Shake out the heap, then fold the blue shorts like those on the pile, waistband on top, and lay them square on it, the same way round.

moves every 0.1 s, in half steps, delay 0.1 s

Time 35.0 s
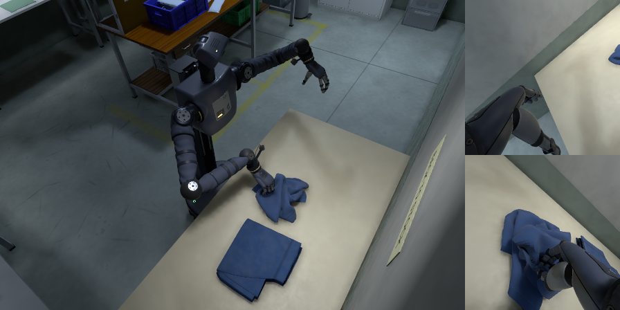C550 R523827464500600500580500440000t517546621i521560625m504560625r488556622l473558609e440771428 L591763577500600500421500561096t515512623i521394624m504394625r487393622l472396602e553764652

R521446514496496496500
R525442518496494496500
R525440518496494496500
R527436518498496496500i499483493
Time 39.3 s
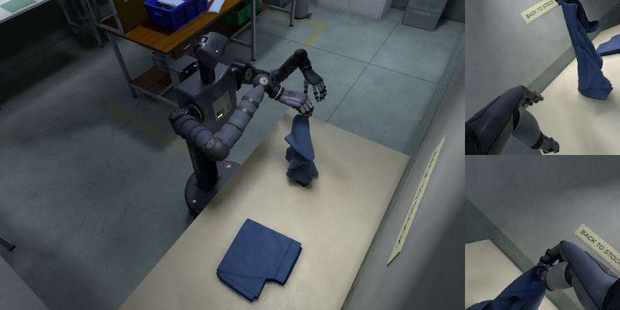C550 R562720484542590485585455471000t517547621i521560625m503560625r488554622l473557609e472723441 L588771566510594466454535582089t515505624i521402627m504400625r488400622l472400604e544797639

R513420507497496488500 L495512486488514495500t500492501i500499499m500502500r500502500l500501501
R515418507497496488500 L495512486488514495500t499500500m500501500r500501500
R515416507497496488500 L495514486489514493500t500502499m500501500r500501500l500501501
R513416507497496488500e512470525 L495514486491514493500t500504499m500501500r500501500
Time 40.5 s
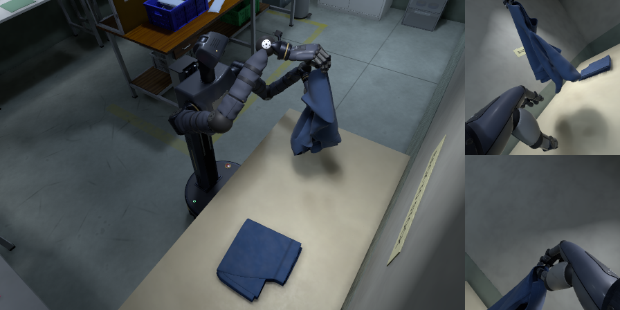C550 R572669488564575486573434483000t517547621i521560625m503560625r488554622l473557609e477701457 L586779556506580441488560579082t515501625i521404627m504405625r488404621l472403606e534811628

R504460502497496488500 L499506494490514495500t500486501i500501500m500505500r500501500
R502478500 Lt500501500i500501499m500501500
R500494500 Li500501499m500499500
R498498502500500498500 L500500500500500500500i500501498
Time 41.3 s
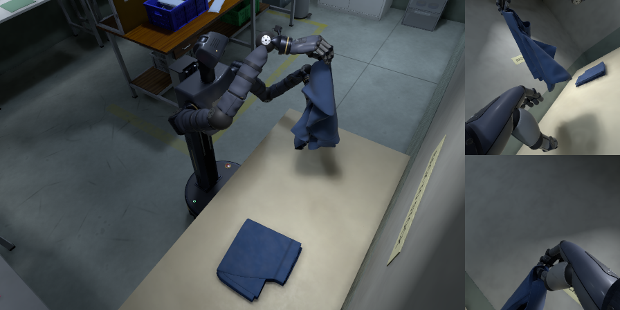C550 R573663489570570486569429486000t517547621i521560625m503560625r488554622l473557609e477699459 L586780555504577436496564576080t515500624i521406625m504406625r488405621l472404606e533813625

hold
hold
hold
hold
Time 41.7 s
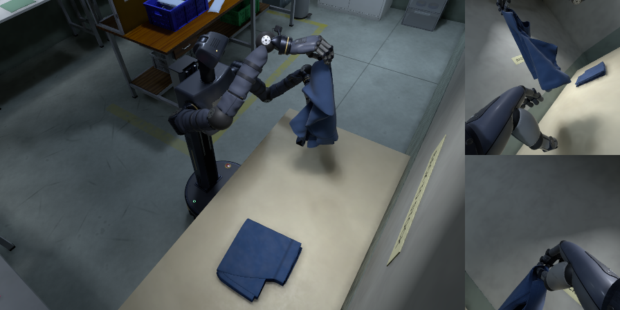C550 R574663489570570486569429486000t517547621i521560625m503560625r488554622l473557609e477699459 L586780555504577436495564576080t515500624i521406625m504406625r488405621l472404606e533813625

hold
hold
hold
hold
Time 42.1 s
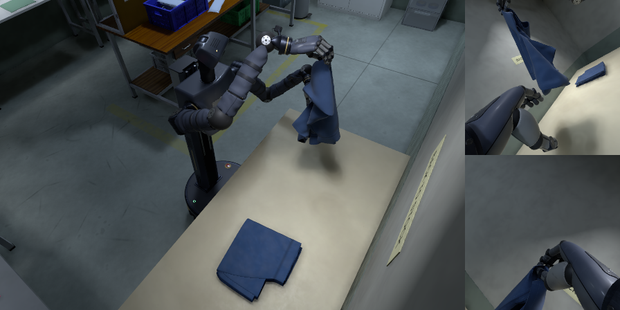C550 R574663489570570486569429486000t517547621i521560625m503560625r488554622l473557609e477699459 L586780555504577436495564576080t515500624i521406625m504406625r488405621l472404606e533813625

hold
hold
hold
hold
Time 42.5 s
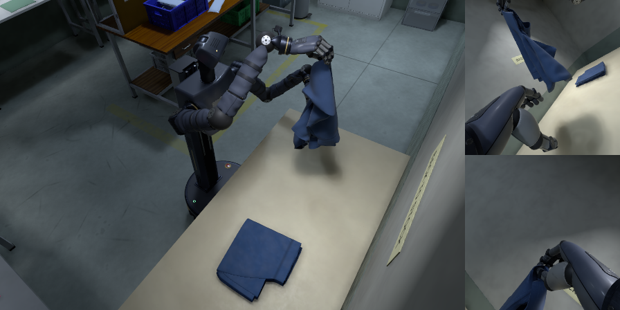C550 R574663489570570486569429486000t517547621i521560625m503560625r488554622l473557609e477699459 L586780555504577436495564576080t515500624i521406625m504406625r488405621l472404606e533813625

hold
hold
hold
hold
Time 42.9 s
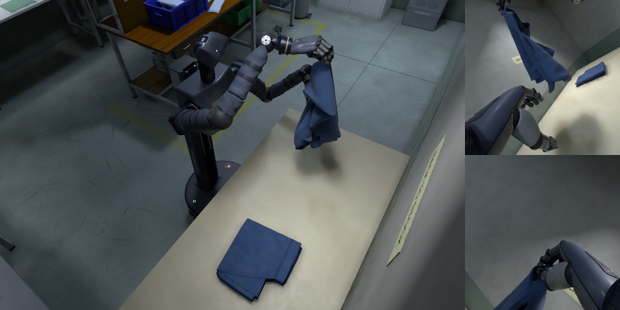C550 R574663489570570486569429486000t517547621i521560625m503560625r488554622l473557609e477699459 L586780555504577436495564576080t515500624i521406625m504406625r488405621l472404606e533813625

hold
hold
hold
hold
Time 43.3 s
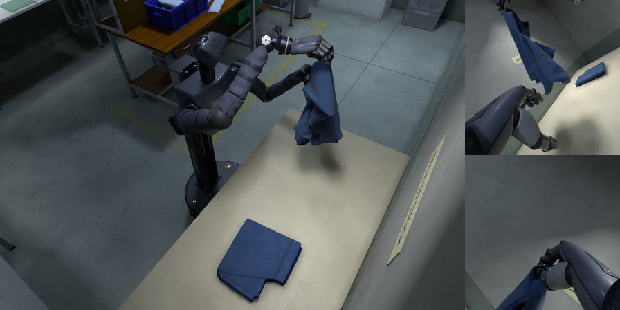C550 R574663489570570486569429486000t517547621i521560625m503560625r488554622l473557609e477699459 L586780555504577436495564576080t515500624i521406625m504406625r488405621l472404606e533813625

hold
hold
hold
hold
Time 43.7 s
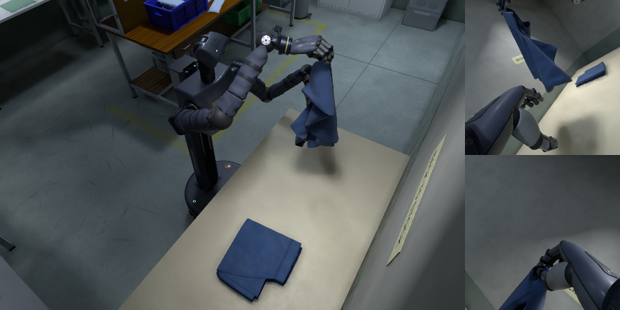C550 R574663489570570486569429486000t517547621i521560625m503560625r488554622l473557609e477699459 L586780555504577436495564576080t515500624i521406625m504406625r488405621l472404606e533813625

hold
hold
hold
hold
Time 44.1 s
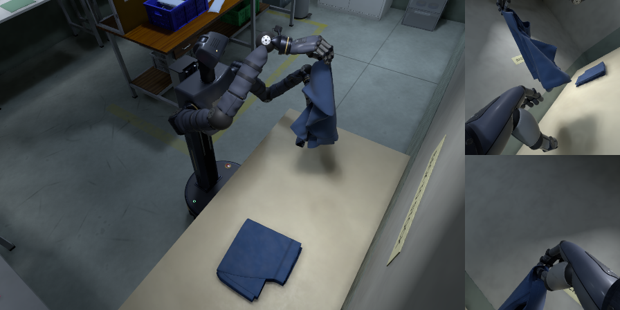C550 R574663489570570486569429486000t517547621i521560625m503560625r488554622l473557609e477699459 L586780555504577436495564576080t515500624i521406625m504406625r488405621l472404606e533813625

hold
hold
hold
hold
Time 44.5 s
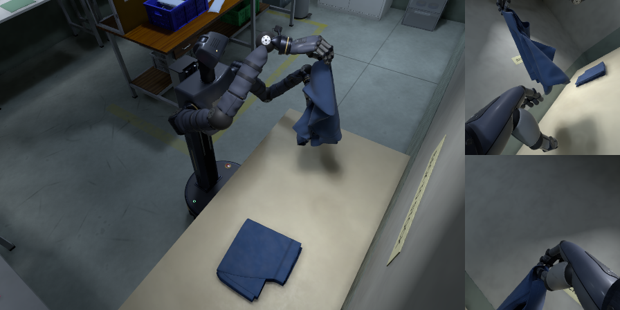C550 R574663489570570486569429486000t517547621i521560625m503560625r488554622l473557609e477699459 L586780555504577436495564576080t515500624i521406625m504406625r488405621l472404606e533813625

hold
hold
hold
hold
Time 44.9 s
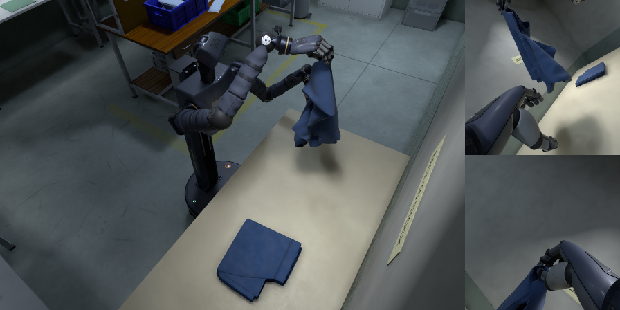C550 R574663489570570486569429486000t517547621i521560625m503560625r488554622l473557609e477699459 L586780555504577436495564576080t515500624i521406625m504406625r488405621l472404606e533813625

hold
hold
hold
hold
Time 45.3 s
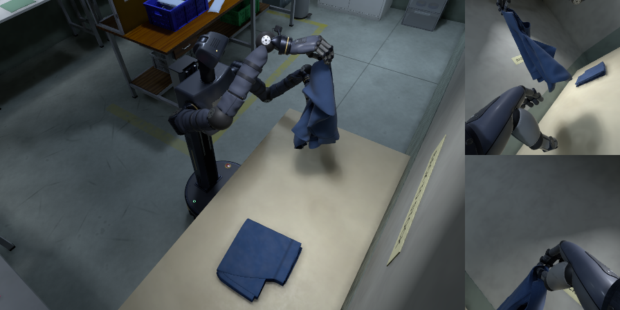C550 R574663489570570486569429486000t517547621i521560625m503560625r488554622l473557609e477699459 L586780555504577436495564576080t515500624i521406625m504406625r488405621l472404606e533813625

hold
hold
hold
hold
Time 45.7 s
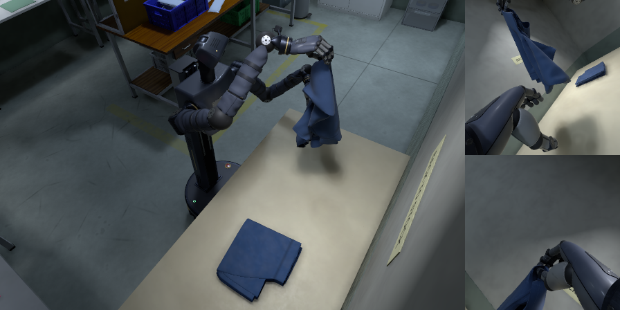C550 R574663489570570486569429486000t517547621i521560625m503560625r488554622l473557609e477699459 L586780555504577436495564576080t515500624i521406625m504406625r488405621l472404606e533813625

hold
hold
hold
hold
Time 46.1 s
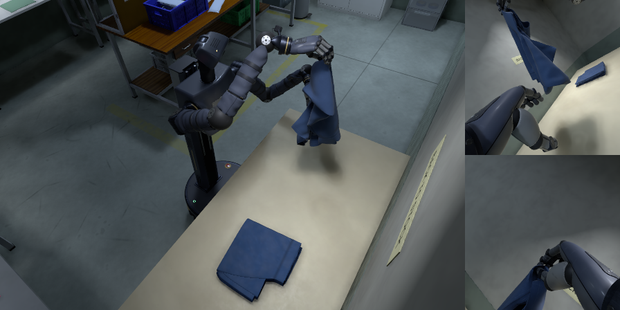C550 R574663489570570486569429486000t517547621i521560625m503560625r488554622l473557609e477699459 L586780555504577436495564576080t515500624i521406625m504406625r488405621l472404606e533813625

hold
hold
hold
hold
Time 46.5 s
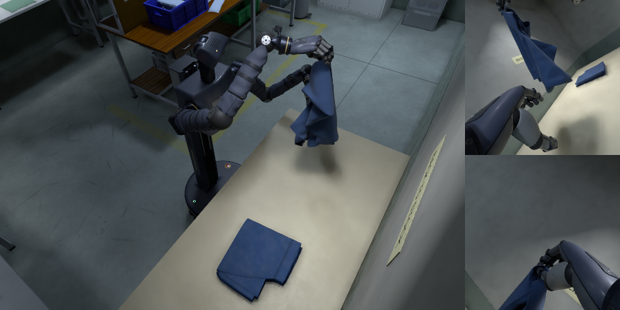C550 R574663489570570486569429486000t517547621i521560625m503560625r488554622l473557609e477699459 L586780555504577436495564576080t515500624i521406625m504406625r488405621l472404606e533813625

hold
hold
hold
hold
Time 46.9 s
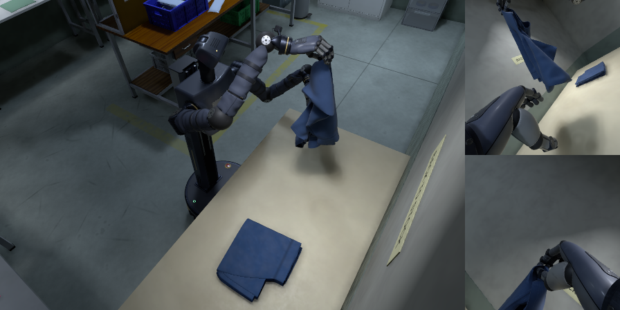C550 R574663489570570486569429486000t517547621i521560625m503560625r488554622l473557609e477699459 L586780555504577436495564576080t515500624i521406625m504406625r488405621l472404606e533813625

hold
hold
hold
hold
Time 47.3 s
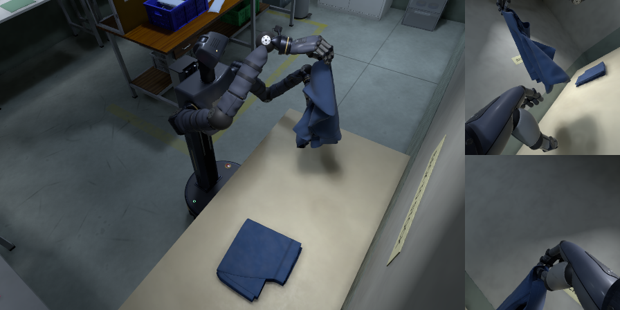C550 R574663489570570486569429486000t517547621i521560625m503560625r488554622l473557609e477699459 L586780555504577436495564576080t515500624i521406625m504406625r488405621l472404606e533813625

hold
hold
hold
hold
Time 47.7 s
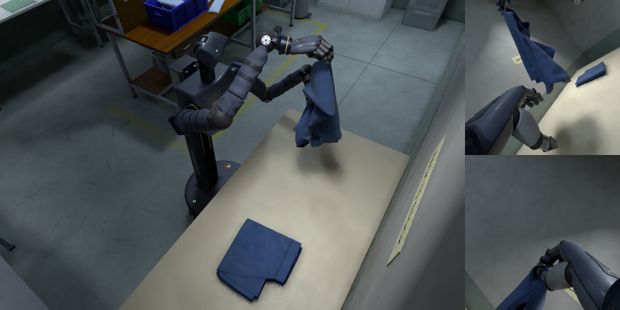C550 R574663489570570486569429486000t517547621i521560625m503560625r488554622l473557609e477699459 L586780555504577436495564576080t515500624i521406625m504406625r488405621l472404606e533813625

hold
hold
hold
hold
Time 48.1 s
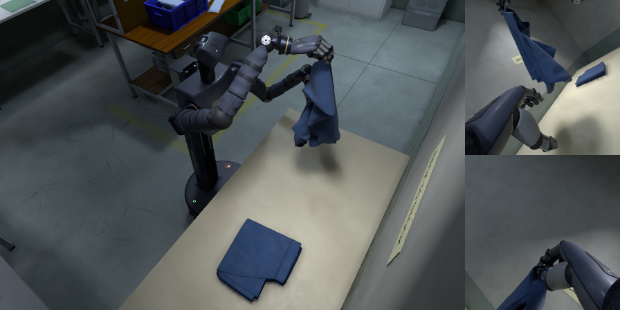C550 R574663489570570486569429486000t517547621i521560625m503560625r488554622l473557609e477699459 L586780555504577436495564576080t515500624i521406625m504406625r488405621l472404606e533813625

hold
hold
hold
hold
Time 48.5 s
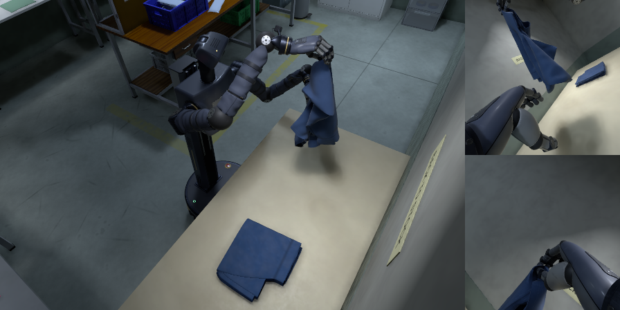C550 R574663489570570486569429486000t517547621i521560625m503560625r488554622l473557609e477699459 L586780555504577436495564576080t515500624i521406625m504406625r488405621l472404606e533813625

hold
hold
hold
hold
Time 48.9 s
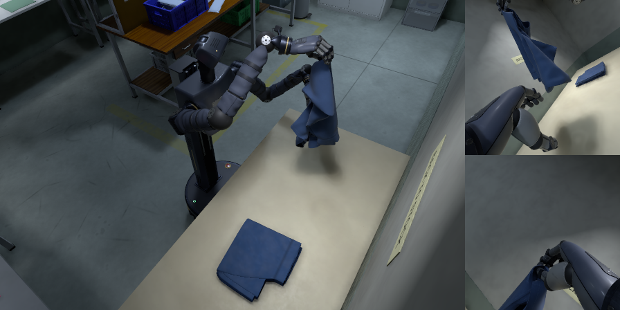C550 R574663489570570486569429486000t517547621i521560625m503560625r488554622l473557609e477699459 L586780555504577436495564576080t515500624i521406625m504406625r488405621l472404606e533813625

hold
hold
hold
hold
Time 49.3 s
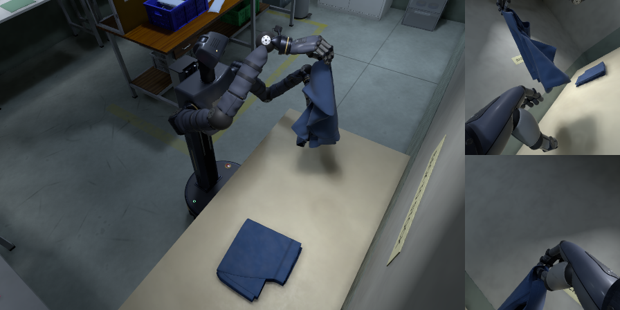C550 R574663489570570486569429486000t517547621i521560625m503560625r488554622l473557609e477699459 L586780555504577436495564576080t515500624i521406625m504406625r488405621l472404606e533813625

hold
hold
hold
hold
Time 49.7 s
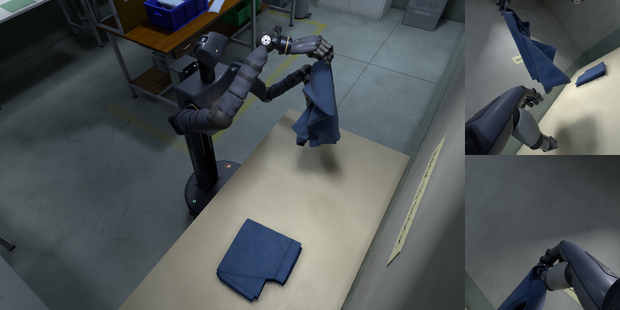C550 R574663489570570486569429486000t517547621i521560625m503560625r488554622l473557609e477699459 L586780555504577436495564576080t515500624i521406625m504406625r488405621l472404606e533813625

hold
hold
hold
hold
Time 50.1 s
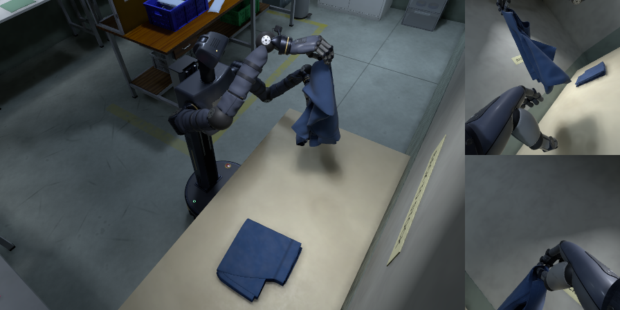C550 R574663489570570486569429486000t517547621i521560625m503560625r488554622l473557609e477699459 L586780555504577436495564576080t515500624i521406625m504406625r488405621l472404606e533813625

hold
hold
hold
hold
